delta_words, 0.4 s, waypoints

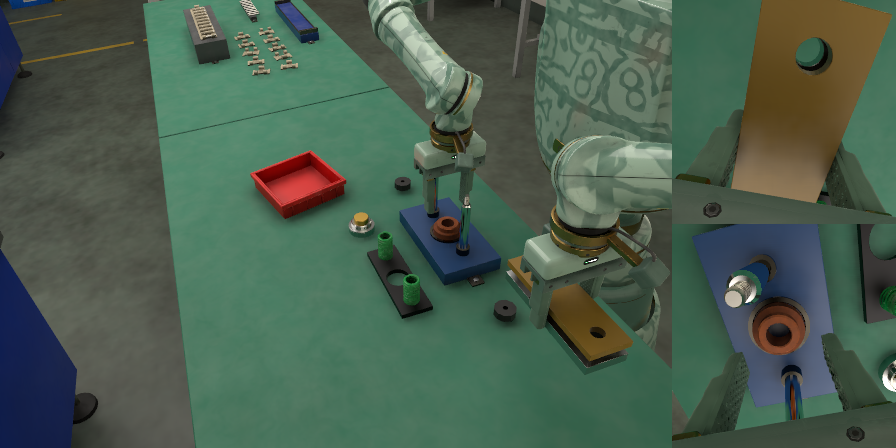R 150 584 777, -1 100 -1, -95 -1 -30, 58. L 242 534 464, 0 100 1, -95 1 -30, 56. Base. Camera 687, -5 62 78, 100 8 0

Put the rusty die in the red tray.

R right 5 away 2 tipaway 0 L up 4 away 1 tipaway 0 close 10 B500500500
